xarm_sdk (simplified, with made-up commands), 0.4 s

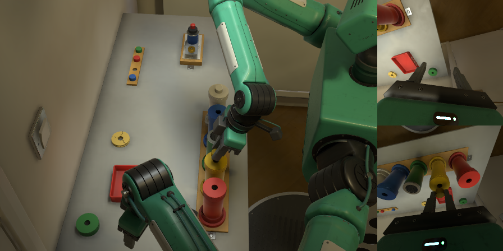R 358 135 186, 34 6 -94, -17 99 0, 22. L 474 399 210, 17 -4 -99, 25 97 0, 71. Camera 267 815 1085, 15 -63 -76, -97 -24 1
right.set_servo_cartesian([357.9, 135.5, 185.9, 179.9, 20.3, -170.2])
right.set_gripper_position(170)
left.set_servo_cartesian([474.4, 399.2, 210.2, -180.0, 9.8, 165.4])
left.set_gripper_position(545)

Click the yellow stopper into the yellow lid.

right.set_servo_cartesian([357.0, 135.9, 176.1, 179.9, 20.3, -170.2])
right.set_gripper_position(109)
left.set_servo_cartesian([474.6, 399.1, 210.1, -180.0, 9.8, 165.4])
